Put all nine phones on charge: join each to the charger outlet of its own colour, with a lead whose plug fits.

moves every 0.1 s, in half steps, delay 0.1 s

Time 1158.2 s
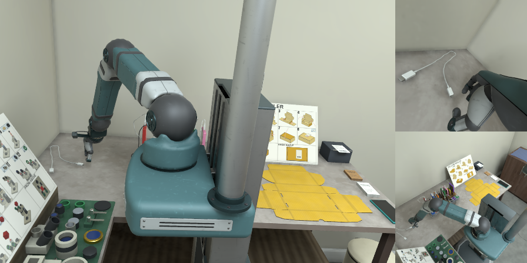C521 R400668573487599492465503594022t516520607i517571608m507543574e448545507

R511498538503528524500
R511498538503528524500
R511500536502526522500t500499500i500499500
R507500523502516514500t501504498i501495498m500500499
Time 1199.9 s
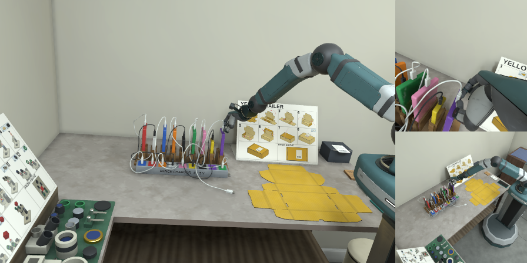C521 R545635604457590501494496600001t517535606i519558609m507545563e608533518

Rt500488500i499511499m500499505
Rt500493499i499510498m500498507
R503498503t500497500i499506499m500499508
R505492503t500501500i500500499m500500506
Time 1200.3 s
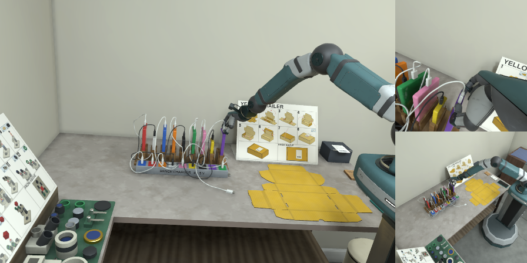C521 R544635604457590501494496600015t517525606i517568608m507544566e607534518

R512466499501502502500i500498500m499500505
R523438493
R524428476500502500500
R524430460m500500501
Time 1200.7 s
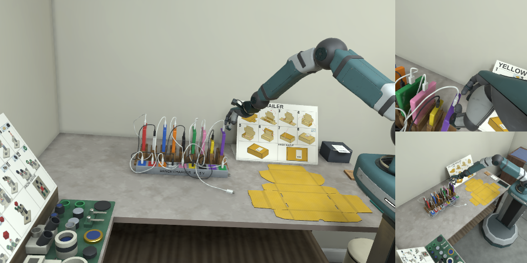C521 R547628604456590502495495600014t517526606i517568607m506543573e610527516

R520438448500498500500
R517448443
R510470462498498499500
hold
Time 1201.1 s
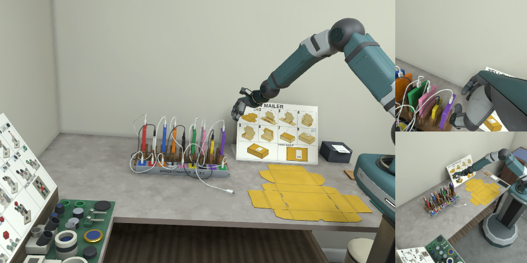C521 R552614594456590503495494600014t517527606i517568608m506543574e615512507

hold
hold
R503518462501494498500t500497500i500502500
R509534424501490496500
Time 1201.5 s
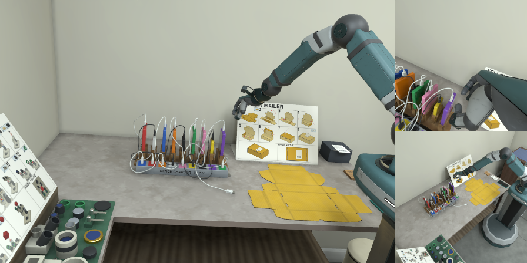C521 R552613592457590501494496600014t517527606i517568608m506543574e615511506

R512540415501490496500
R514544414501490496500
R514548419501490496500
R513554423501490496500
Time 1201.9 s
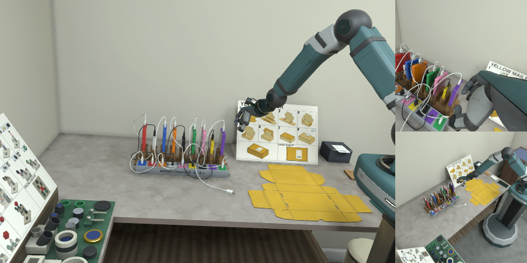C521 R555622575459591499487495599017t517524606i517570608m506543574e614507502

R505566434501490496500
R499578448499492496500
R492586467499494498500
R486592479500494500500
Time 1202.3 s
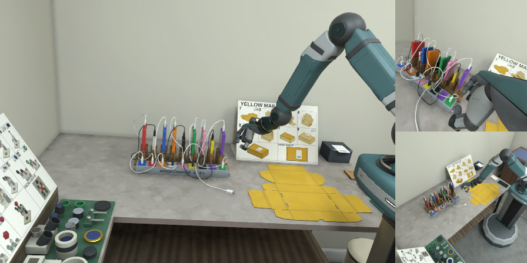C521 R557636561462593497479495598018t517524606i517570608m506543574e610511503

R482590489500496500500
R482582495500496500500
R486568496
R491552497
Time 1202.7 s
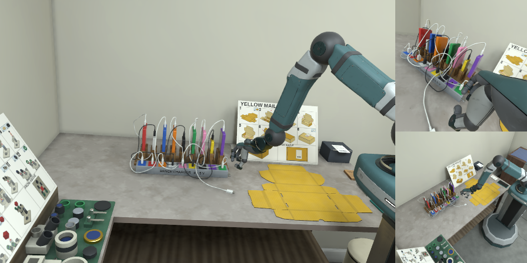C521 R553655558463593496476495597018t517524606i517570608m506543574e602526510

R496528499
R499508498500500500500
R500500500
hold
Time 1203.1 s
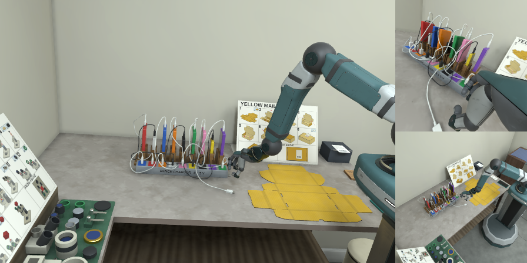C521 R552663557463593495475495597018t517524606i517570608m506543574e599533512

R499504496
R496526472498502507500
R494550445496506516500
R494554443496506516500
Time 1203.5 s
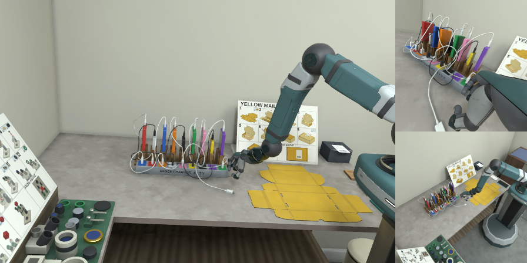C521 R552665555461592495476495597018t517524606i517570608m506543574e598535512

R497546455497504511500
R498536473498502507500
R499530488
R499522496
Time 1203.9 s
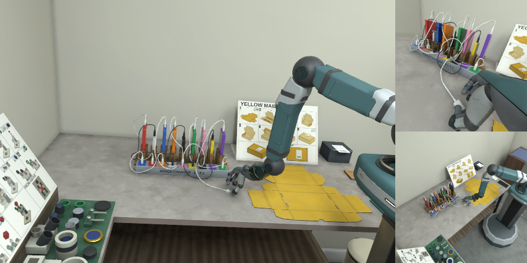C521 R550675545452588494479495598018t517524606i517570608m506543574e593545511

R499514498
R500506500
hold
hold
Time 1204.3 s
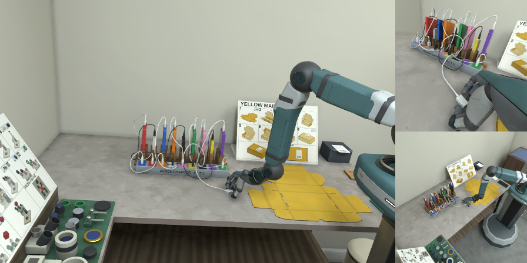C521 R550679544452588494479495598018t517524606i517570608m506543574e592548512

Rt501505500i501495500
hold
Ri500495500
Ri500495500
Rt500501500i500495500
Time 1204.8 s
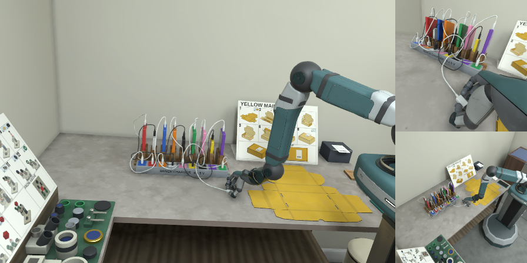C521 R550678545452588494479495598011t518528606i518565608m506543574e592548512

Rt499497500i500495500
Ri500495500
Ri501495500
Ri501495500
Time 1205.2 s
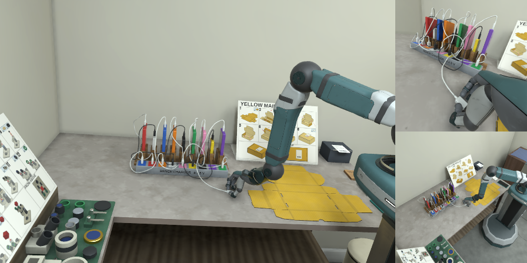C521 R550678545452588494479495598010t517527606i518560608m506543574e592548512

Ri501495500
Rt500501500i500499500
Rt501507498i501495497m500500499
Rt502513495i502490493m500500497
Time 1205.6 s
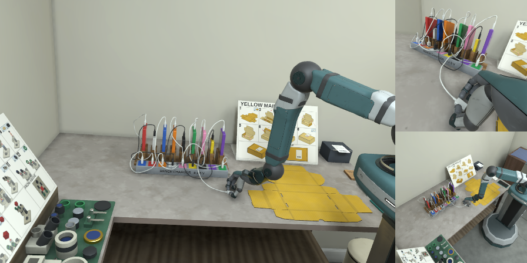C521 R550678545452588494479495598009t517525607i519556609m506543574e592548512

Rt502515494i503487491
Rm500500497
Rt501515492i502483489m500500497
Rt501516491i504482489m500500497
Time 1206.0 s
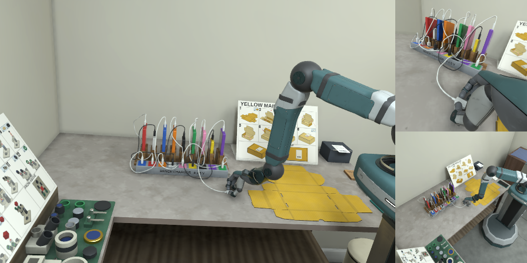C521 R550678545452588494479495598005t518530607i518557608m506543571e592548512

Rt500516490m500500497
Rm500500497
R498504501503496495500t499513491i503485491m500500497
R498506501504486486500t499511492i503486492m500500497
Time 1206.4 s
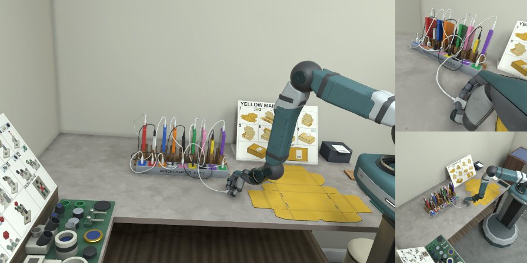C521 R550678545452588494479495598004t519531608i518557609m506543568e592548512

R498506501506480479500t498509493i502488493m500500497
R498506501508476477500t498508494i502489494
R499506498510474476500t498507495m500501498
R499506498510474476500t499505496i498490495
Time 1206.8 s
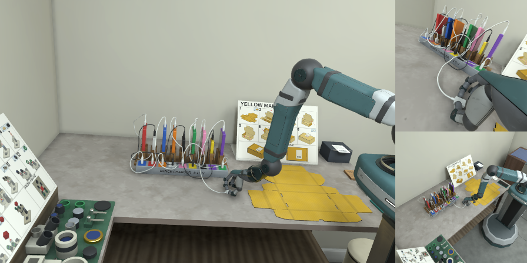C521 R550678545465593493466494594003t518532607i523557609m506544564e592545511

R499506498510474478500
R498504499512472478500t499504496
R498504499513472480500m500501500
R498504499513472481500i500490495
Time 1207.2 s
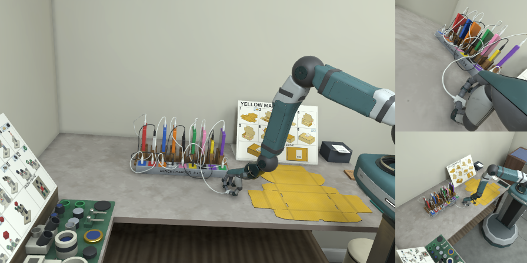C521 R551679545482598496447494585004t519532607i520558609m506544563e592543510

R499504496513472481500
R499504496514472483500
R499504498516472485500t499503497
R499504498516470485500
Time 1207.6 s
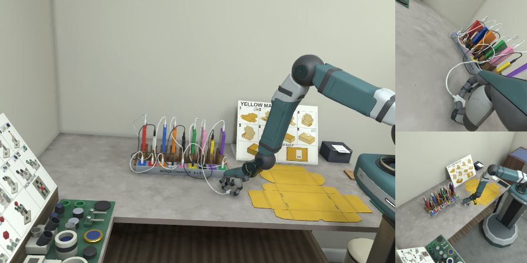C521 R551679545495600503430494572004t518532607i520558610m506545563e592543509

R499504498516472485500
R498502499519472486500
R499502498519472488500
R499504496519472488500
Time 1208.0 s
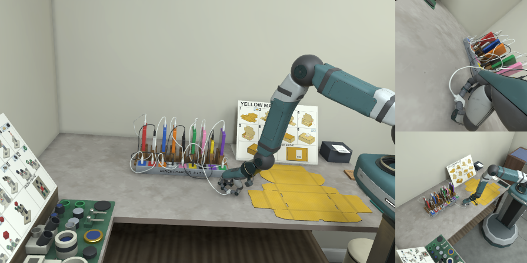C521 R551679545504599517416494555004t517532606i520558610m506545563e591543508

R499504496522472489500
R501504496522474489500
R501504498522474489500
R501504498524474491500
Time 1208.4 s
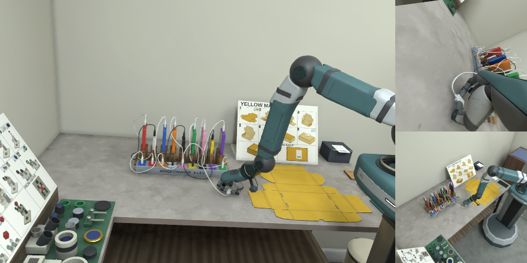C521 R551678545507594533407494536004t517532606i519558610m506545563e590543508

R501506498525476493500
R501506498526476495500
R503506497527478494500
R503506497527478494500
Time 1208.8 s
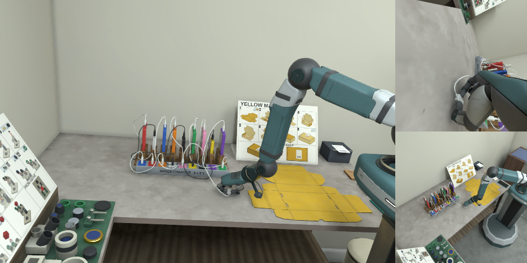C521 R551678546504586551402495517005t517532607i519558609m506545563e588546507

R503506497530480495500t501505497i501489495
R503506497530480497500
R503506497530482497500
R503506497531484499500
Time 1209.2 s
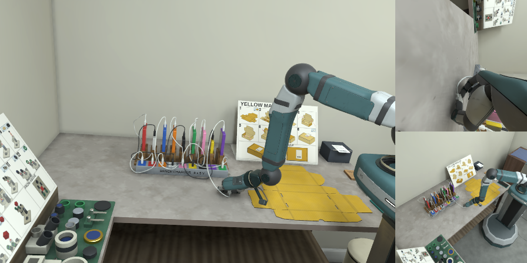C521 R551678546498573569400496501004t518532607i519558610m506545563e587550507

R501506498525488499500
R502506499513494500500
hold
hold
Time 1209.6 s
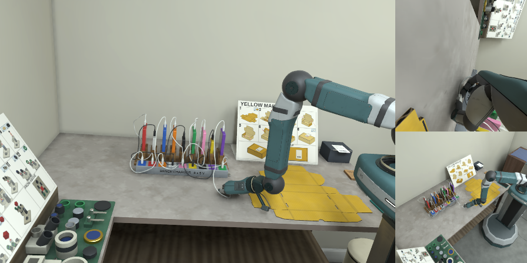C521 R551677546491560579400496492004t518532607i519558610m506545563e586555507

hold
hold
hold
hold
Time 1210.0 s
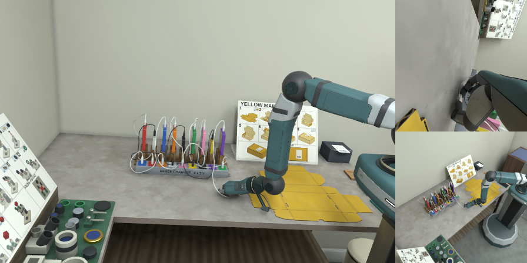C521 R551677546491560580400496492004t518532607i519558610m506545563e586555507

Rt501510495i502485492
R500504500t501514492i503480488
R500496500499500498500t502515491i504480487
R501486502496502499500
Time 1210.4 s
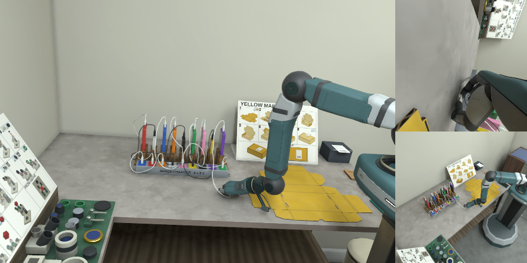C521 R551677546491560580400496492004t518532607i518558610m506545563e586555507

R501464502487506500500t501514492i504481488
R499446502479510500500t500510494i503485491m500500499
R497452503476514505500t499507495i502487493
R493468504473518508500
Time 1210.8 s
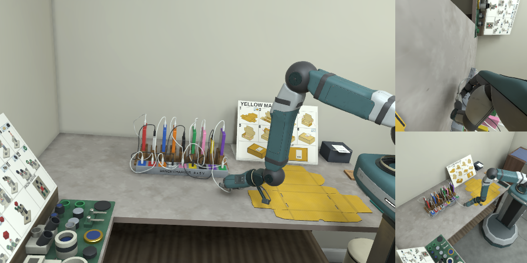C521 R551671546495567574400496496004t519532608i518557610m506545563e587545506

R490478507472520510500
R490478507472520510500
R492478507474520510500
R492478507474522510500
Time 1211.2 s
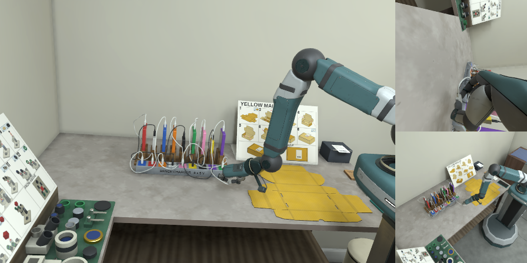C521 R549665546499581559401490512004t519532608i518558610m506545562e590536505

R490478507472522510500
R489480505474522510500
R491480505474522510500
R492478507474524510500
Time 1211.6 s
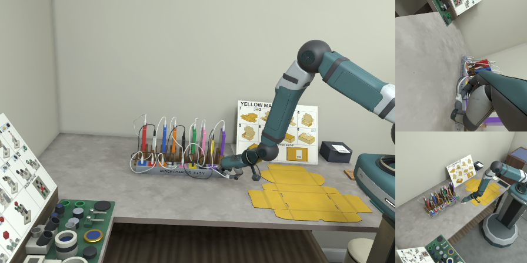C521 R547661547501591541406487531004t519532608i518558610m506545562e592530504

R493480506476524509500
R492480507476524509500
R492480507475526507500
R492480507475526507500
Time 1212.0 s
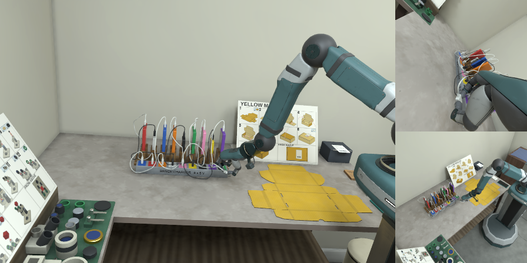C521 R545657548500597523414488550004t518532608i518558610m506545562e595526503

R493480506477526507500
R493482506479524506500
R495490504487514504500
R498496501
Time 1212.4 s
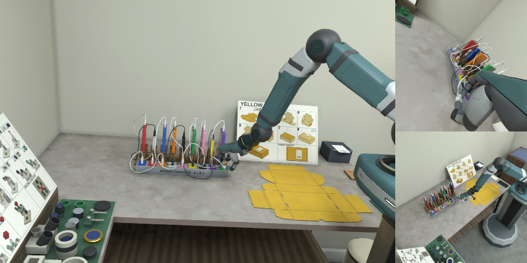C521 R544653548497600506426494567004t518532608i518558610m506545562e597522502

hold
hold
R498504507494512508500t500509495i503486492m500500501
R496506514491526517500t500510494i503485491
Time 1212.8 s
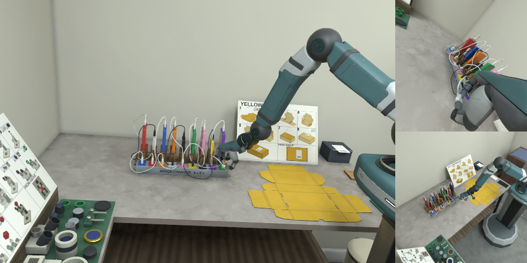C521 R543652548496600503429495570004t518532608i518558610m506545562e597522502

R495506518487530520500
R495506518487528519500
R497506518487528519500
R497508518487528520500
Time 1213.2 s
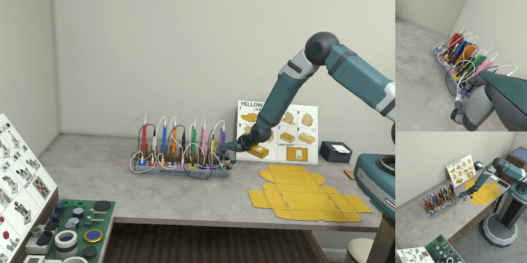C521 R542653552481598496447493584004t518532608i518557610m506545563e597525504

R495508520490528522500
R494510523490528522500
R493514527490526524500
R491516534493526525500
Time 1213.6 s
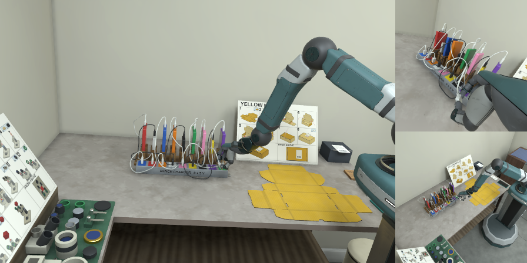C521 R540655556464593493467494594004t518532608i519557610m506545563e596529507

R492518538493526525500
R491518540493524527500
R491518540495524526500
R494516537495522524500t501511493i503484490
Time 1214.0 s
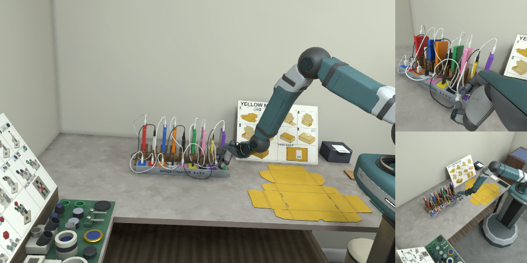C521 R537659565446584497487495599004t518532608i519557610m506545563e596537511

R499510523496514516500t501510494i503485491
hold
hold
R500500500
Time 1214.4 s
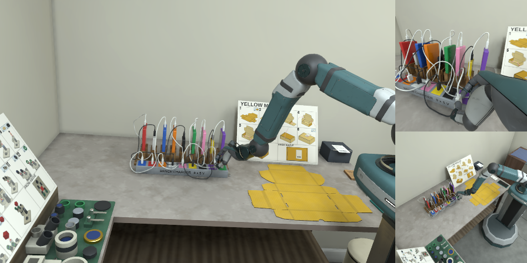C521 R536661569438578500496496600004t519532608i518557610m506545563e596542513

R499500504502500499500
R495504524506502505500
R490508545511504509500
R491508547511504507500
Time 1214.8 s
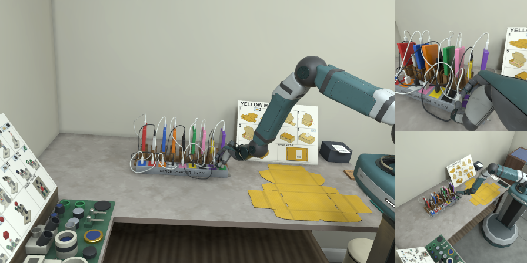C521 R535661572436577503497493600004t519532608i518557610m506545563e596544514

R494506537510502505500t500511493i503484490
R496504528507502504500t500510494i503485491
R499504523506502505500
R500508515
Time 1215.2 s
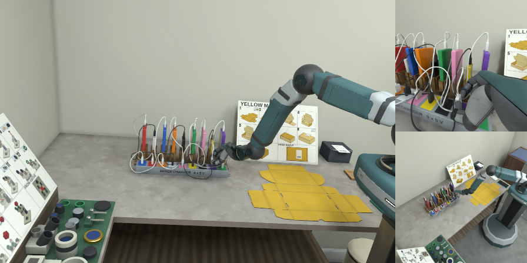C521 R533662580433574509499487599004t519532608i519557610m506545563e596551516

R500510506
R501510502
R500508500
R501504496
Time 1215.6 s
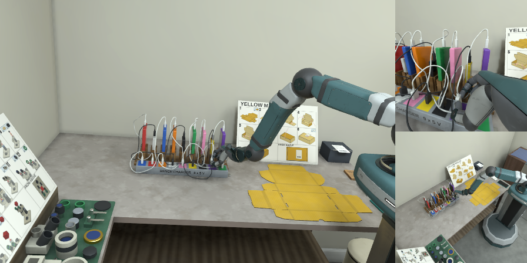C521 R533664582433573510499486599004t519532608i519557610m506545563e596554517

R500502487498500499500
R501500483496500499500
R501498483496500499500
R501500483
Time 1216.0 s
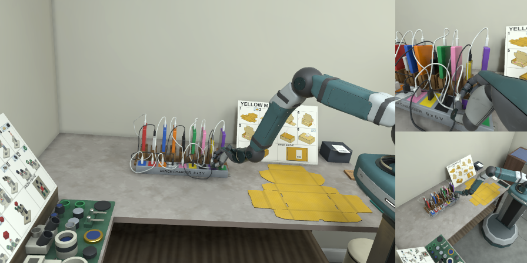C521 R533665579433574508499488599004t519532608i519557610m506545563e596553517

R500500487496500499500
R500500500491504498500
R499498511485506498500
R499498517483508499500
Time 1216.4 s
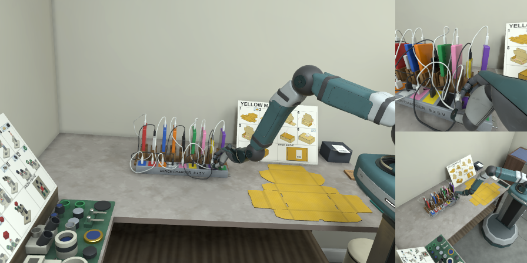C521 R533665578433574505500493600004t519532608i519557610m506545563e596551516

R499500517484510501500
R501506510488506501500
R500508506494504500500
R501506502
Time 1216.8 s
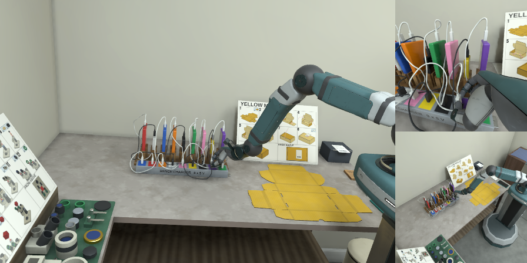C521 R533665580433574502506503600004t519532608i519557610m506545563e596551516

Rt501513493i502483490
Rt501515491i503482488
Rt501517490i503480487
Rt501519488i504478485
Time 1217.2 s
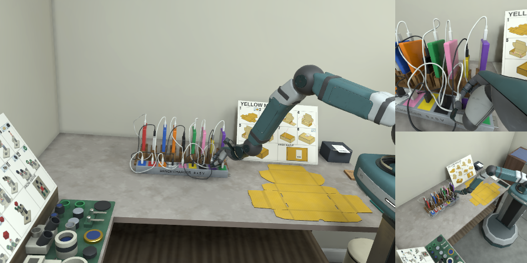C521 R533665581433575501507504600004t520532608i518557610m506545563e597551517

Rt501521487i506477483
Rt501522486i506476482
hold
hold
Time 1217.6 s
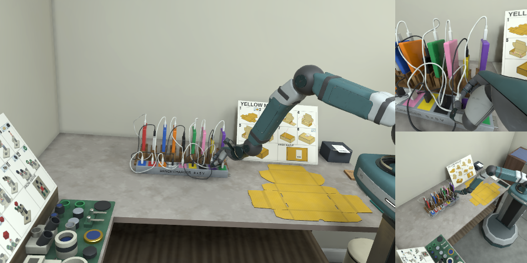C521 R533666581433575501507504600004t520532608i518557610m506545563e597551517

R500500500507494496500
R498496501512490492500
R501494502516486489500
R505494503517484487500t500518488i505479485m500500499
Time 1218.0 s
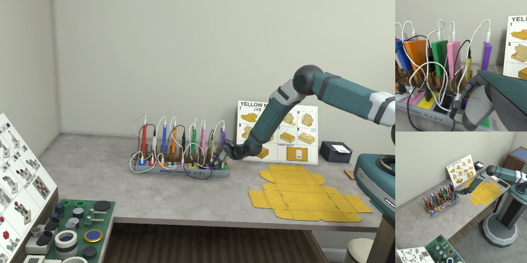C521 R533665581436577502501498600004t520532608i518557610m506545563e597551517

R509498502515488487500t499514491i504482489m500500498
R508502500510492493500t499510494i503486492
R504502493505496496500m500500499
R502502485m500500501
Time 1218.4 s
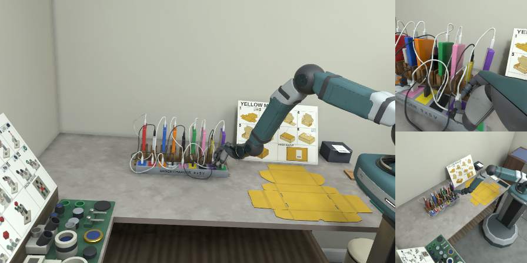C521 R535665581442581505493489599004t520532608i518557610m506545561e597551517

R501500481500498500500
R501500481500498500500
R501500483
R500500485500498500500
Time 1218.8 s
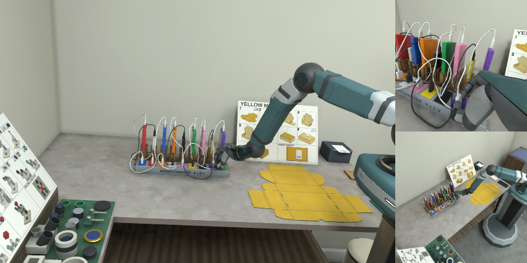C521 R535665577442581504491488599004t520532608i518557610m506545562e597549516

R499500490
R499498498
R498498509495504504500
R495498518489510505500
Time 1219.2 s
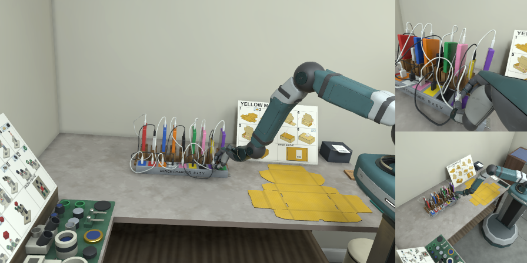C521 R535665576442581504491489599004t520532608i518557610m506545562e596549515

R492500521484514509500
R492502521480516510500
R494506514483514507500
R498510509490508503500
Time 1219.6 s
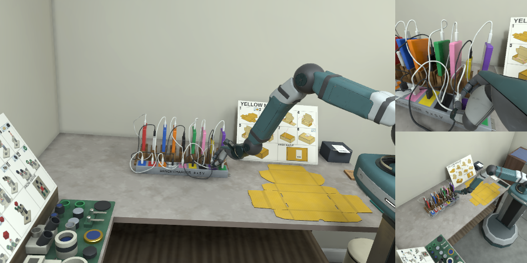C521 R533665580437578501502501600004t520532608i518557610m506545562e597550516

Rt498511493
Rt498513492i503484490
Rt498515491i504482488
Rt499517490i504480487
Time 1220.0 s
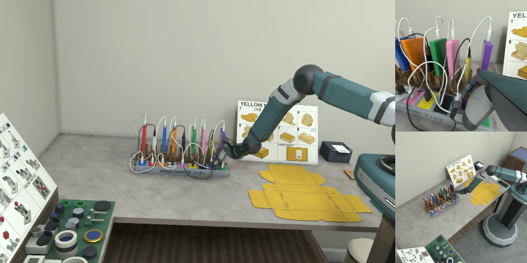C521 R533666581436577500504504600004t520532607i519557610m506545562e597551517

Rt500519488i504478484
Rt501521487i505476483
R499504498t501521486i505475481
hold
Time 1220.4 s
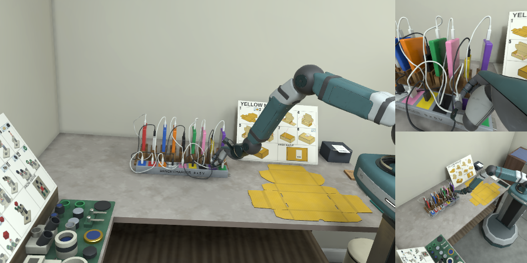C521 R533666581436577500504504600004t519532608i518557611m506545562e597551517

R501504498
R504502499
R506502498
R508504500
